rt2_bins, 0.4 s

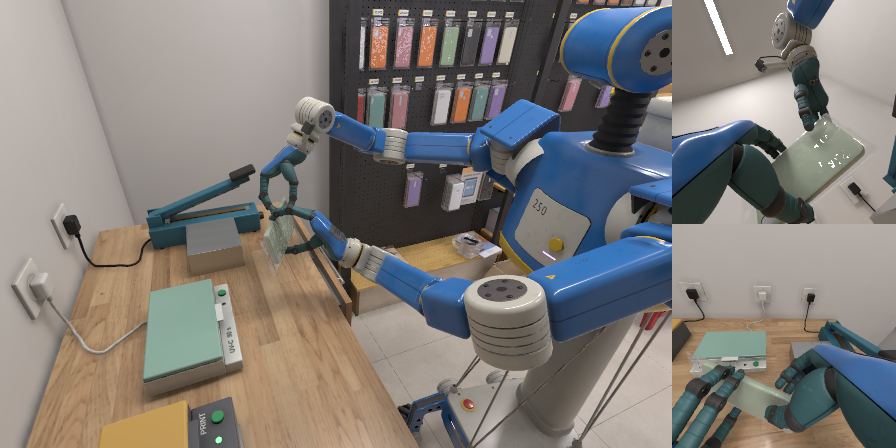R 679 -185 193, -5 54 -84, 93 -28 -24, 26, tips 16 26 124, 21 67 126, 4 68 125. L 682 -114 165, 93 -30 -23, -22 7 -97, 74, tips 15 -1 125, 21 -90 126, 4 -91 125. Base. Camera 696 537 567, -17 -84 -51, -98 19 1

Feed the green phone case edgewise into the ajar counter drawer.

0 128 130 125 128 128 128 220 128 132 128 128 122 128 128 124 128 128 128 128 128 128 128 97 128 128 128 128 128 128 128 128 128 128 128 128
